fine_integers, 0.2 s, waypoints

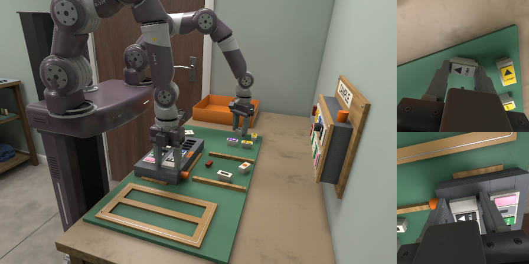R 326 -116 70, 0 0 -100, -100 0 0, 55. L 480 308 45, -1 1 -100, 86 -51 -1, 44. Base. Camera 630 -747 481, -29 87 -40, 95 32 3
32634,-11552,7005,22171,-22206,1,5478,47985,30806,4477,-27269,-15447,46,4379,0,0,0

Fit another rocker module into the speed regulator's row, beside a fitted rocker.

32660,-11537,8231,22170,-22203,-1,5479,48009,30822,5752,-27266,-15472,47,3381,8,-1,2
